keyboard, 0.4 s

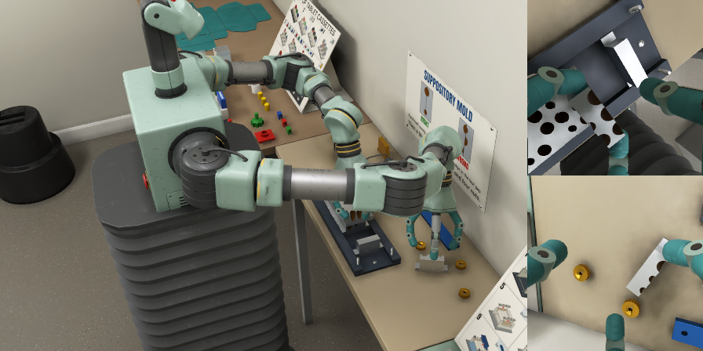R 292 1067 1065, -9 91 -41, 19 42 89, 85, tips 0 -50 147, 44 25 147, -44 25 147. L 139 1060 1196, 12 91 -41, 26 -42 -87, 54, tips 0 30 145, 34 -15 146, -34 -15 146. Base. Camera 1164, -6 61 79, 100 10 0

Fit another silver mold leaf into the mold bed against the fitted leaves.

R> d1 f36 s1 x14 thumb 0 5 -1 index -4 -2 -1 middle 5 -3 -1 L> f28 w1 i1 x14
